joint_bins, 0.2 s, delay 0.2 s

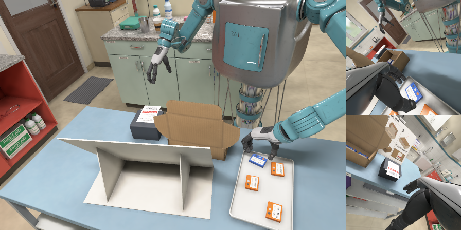R joints 6 35 -2 141 27 -98 28, 382 -279 144, 0 0 -100, 100 0 0, 96, tips 15 -12 123, 21 106 124, 4 106 125. L joints 56 54 -65 81 106 -65 -73, 460 276 53, 0 0 -100, -7 100 0, 57, tips 15 -11 124, 21 -83 125, 4 -83 125. Torso joints 382. Base. Camera 1012 478 676, -52 -59 -62, -69 72 -11

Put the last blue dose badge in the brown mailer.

128 128 128 128 128 128 128 255 128 128 128 128 128 128 128 128 128 127 126 128 125 128 129 126 152 128 128 128 128 128 128 128 128 128 128 128 128 128
